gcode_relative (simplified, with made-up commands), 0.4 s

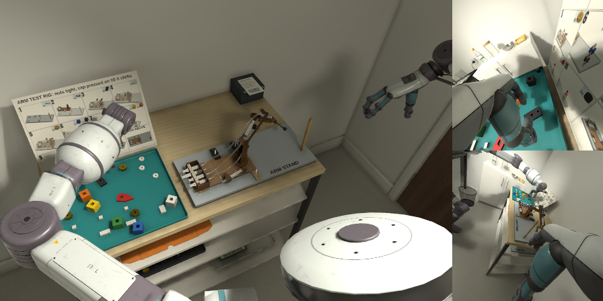R 805 -449 222, 0 1 -100, 9 100 1, 119, tips 21 -14 152, 30 130 154, 6 130 155. L 739 581 38, 0 0 -100, 60 -80 0, 20, tips 24 -30 133, 25 -86 135, 8 -54 93. Base. Camera -36 240 1015, 66 -9 -75, -10 -99 4

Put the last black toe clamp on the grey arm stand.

T2 G91 G1 X-1.8 Y1.1 Z-11.4 A0.0 B0.0 C0.0 S20.4
